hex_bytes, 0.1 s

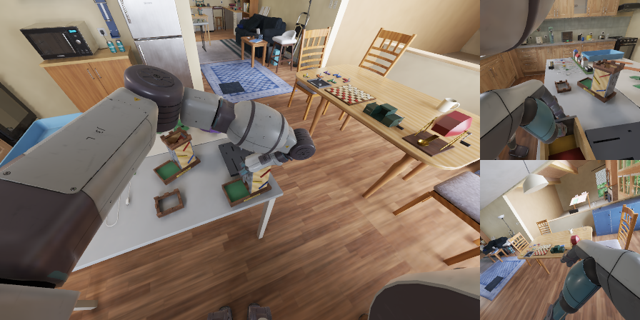R 570 124 255, -37 61 70, 90 5 43, 119, tips 21 -14 152, 30 130 154, 6 130 155. L 35 549 445, -26 88 39, 87 4 49, 6, tips 21 -44 153, 30 -70 155, 6 -71 154. Base. Head -4 48. Camera 731, 0 75 66, 100 0 0

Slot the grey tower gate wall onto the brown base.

800800800800800800000800800800800800800800800800800800800800800800D6D800800800800800800800800800800800800800800
